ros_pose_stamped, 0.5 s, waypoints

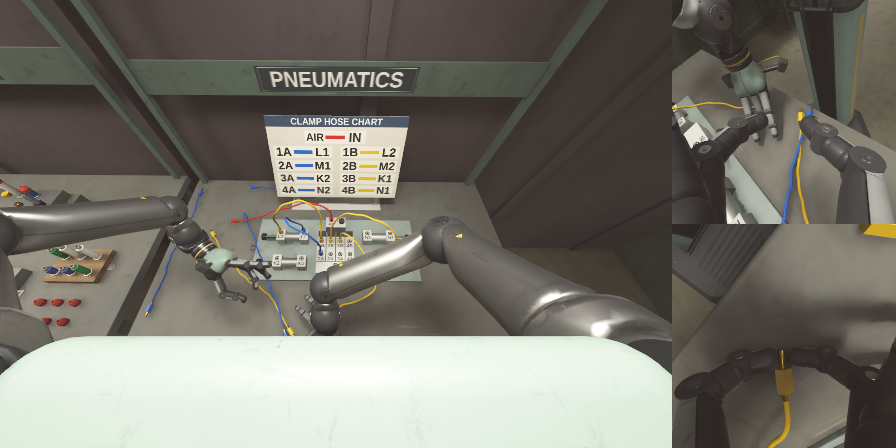R 245 42 2, 5 6 -100, 66 75 8, 9, tips 0 -14 129, 23 101 130, 0 12 130, -23 102 129. L 304 248 190, -56 -72 -42, -61 70 -38, 29, tips 0 24 145, 23 -101 131, 0 -22 147, -23 -60 151. Base. Head 0 57. Camera 125 3 817, 54 0 -84, 0 -100 0
right_pose: {position: {x: 0.2451, y: 0.0420, z: 0.0019}, orientation: {x: 0.355, y: 0.934, z: 0.037, w: 0.014}}
right_gripper: {position: 0.0086}
right_thumb: {thumb_x: 0.0000, thumb_y: -0.0142, thumb_z: 0.1290}
right_index: {index_x: 0.0230, index_y: 0.1012, index_z: 0.1305}
right_middle: {middle_x: 0.0000, middle_y: 0.0121, middle_z: 0.1303}
right_ring: {ring_x: -0.0230, ring_y: 0.1023, ring_z: 0.1294}
left_pose: {position: {x: 0.3039, y: 0.2481, z: 0.1898}, orientation: {x: 0.201, y: -0.817, z: 0.334, w: 0.425}}
left_gripper: {position: 0.0289}
left_thumb: {thumb_x: 0.0000, thumb_y: 0.0242, thumb_z: 0.1451}
left_index: {index_x: 0.0230, index_y: -0.1007, index_z: 0.1309}
left_middle: {middle_x: 0.0000, middle_y: -0.0224, middle_z: 0.1467}
left_ring: {ring_x: -0.0230, ring_y: -0.0599, ring_z: 0.1507}
base: {forward: 0.0000, left: 0.0000, turn_left: 0.000}
head: {pan: 0.000, tilt: 0.999}

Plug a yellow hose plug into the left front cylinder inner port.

right_pose: {position: {x: 0.2445, y: 0.0422, z: 0.0015}, orientation: {x: 0.355, y: 0.934, z: 0.037, w: 0.014}}
right_gripper: {position: 0.0000}
right_thumb: {thumb_x: 0.0000, thumb_y: -0.0125, thumb_z: 0.1290}
right_index: {index_x: 0.0230, index_y: 0.1024, index_z: 0.1294}
right_middle: {middle_x: 0.0000, middle_y: 0.0073, middle_z: 0.1295}
right_ring: {ring_x: -0.0230, ring_y: 0.1022, ring_z: 0.1296}
left_pose: {position: {x: 0.3037, y: 0.2484, z: 0.1898}, orientation: {x: 0.201, y: -0.817, z: 0.334, w: 0.425}}
left_gripper: {position: 0.0301}
left_thumb: {thumb_x: 0.0000, thumb_y: 0.0249, thumb_z: 0.1454}
left_index: {index_x: 0.0230, index_y: -0.1027, index_z: 0.1299}
left_middle: {middle_x: 0.0000, middle_y: -0.0233, middle_z: 0.1469}
left_ring: {ring_x: -0.0230, ring_y: -0.0482, ring_z: 0.1495}
base: {forward: 0.0001, left: 0.0001, turn_left: 0.000}
